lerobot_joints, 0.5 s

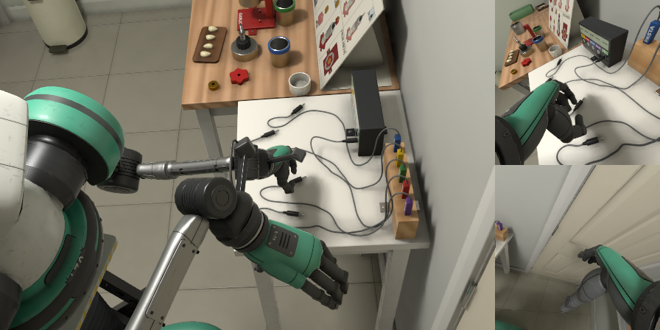R joints 112 18 -83 96 -106 93 -104, 471 43 1255, 0 0 -100, 100 0 0, 96, tips 15 -12 123, 21 106 124, 4 106 125, -13 107 122, -28 104 102. L joints -12 19 12 125 -13 -99 96, 359 425 918, 33 -3 -94, 13 -99 8, 12, tips 17 -28 106, 18 -67 107, 7 -44 74, -10 -40 66, -22 -39 60. Torso joints 353. Base. Camera 583 -308 2025, -25 55 -80, 96 27 -12
{"right_j1.pos": 112.1, "right_j2.pos": 18.1, "right_j3.pos": -83.0, "right_j4.pos": 95.5, "right_j5.pos": -105.7, "right_j6.pos": 93.1, "right_j7.pos": -104.0, "right_grip.pos": 100, "right_thumb_x.pos": 14.9, "right_thumb_y.pos": -12.0, "right_thumb_z.pos": 123.1, "right_index_x.pos": 21.1, "right_index_y.pos": 105.6, "right_index_z.pos": 124.2, "right_middle_x.pos": 3.9, "right_middle_y.pos": 106.3, "right_middle_z.pos": 125.3, "right_ring_x.pos": -12.5, "right_ring_y.pos": 106.7, "right_ring_z.pos": 121.6, "right_little_x.pos": -28.2, "right_little_y.pos": 104.4, "right_little_z.pos": 102.2, "left_j1.pos": -12.1, "left_j2.pos": 18.6, "left_j3.pos": 12.4, "left_j4.pos": 125.2, "left_j5.pos": -12.8, "left_j6.pos": -98.8, "left_j7.pos": 95.8, "left_grip.pos": 13, "left_thumb_x.pos": 16.7, "left_thumb_y.pos": -27.7, "left_thumb_z.pos": 106.0, "left_index_x.pos": 17.5, "left_index_y.pos": -66.7, "left_index_z.pos": 107.4, "left_middle_x.pos": 6.7, "left_middle_y.pos": -43.6, "left_middle_z.pos": 73.7, "left_ring_x.pos": -10.1, "left_ring_y.pos": -40.4, "left_ring_z.pos": 65.8, "left_little_x.pos": -21.7, "left_little_y.pos": -39.3, "left_little_z.pos": 59.7, "t1.pos": 352.6, "forward.pos": 0.0, "left.pos": 0.0, "turn_left.pos": 0.0}

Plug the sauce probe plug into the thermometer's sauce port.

{"right_j1.pos": 112.0, "right_j2.pos": 18.0, "right_j3.pos": -83.1, "right_j4.pos": 95.4, "right_j5.pos": -105.7, "right_j6.pos": 93.0, "right_j7.pos": -104.0, "right_grip.pos": 100, "right_thumb_x.pos": 14.9, "right_thumb_y.pos": -12.0, "right_thumb_z.pos": 123.1, "right_index_x.pos": 21.1, "right_index_y.pos": 105.6, "right_index_z.pos": 124.3, "right_middle_x.pos": 3.9, "right_middle_y.pos": 106.3, "right_middle_z.pos": 125.3, "right_ring_x.pos": -12.6, "right_ring_y.pos": 106.7, "right_ring_z.pos": 121.6, "right_little_x.pos": -28.2, "right_little_y.pos": 104.3, "right_little_z.pos": 102.2, "left_j1.pos": -22.6, "left_j2.pos": 16.3, "left_j3.pos": 3.2, "left_j4.pos": 135.6, "left_j5.pos": -23.1, "left_j6.pos": -97.6, "left_j7.pos": 99.0, "left_grip.pos": 13, "left_thumb_x.pos": 16.4, "left_thumb_y.pos": -27.4, "left_thumb_z.pos": 105.6, "left_index_x.pos": 17.6, "left_index_y.pos": -66.6, "left_index_z.pos": 107.4, "left_middle_x.pos": 6.7, "left_middle_y.pos": -43.6, "left_middle_z.pos": 73.8, "left_ring_x.pos": -10.1, "left_ring_y.pos": -40.4, "left_ring_z.pos": 65.7, "left_little_x.pos": -21.5, "left_little_y.pos": -39.0, "left_little_z.pos": 59.6, "t1.pos": 352.8, "forward.pos": 0.1, "left.pos": 0.0, "turn_left.pos": 0.0}
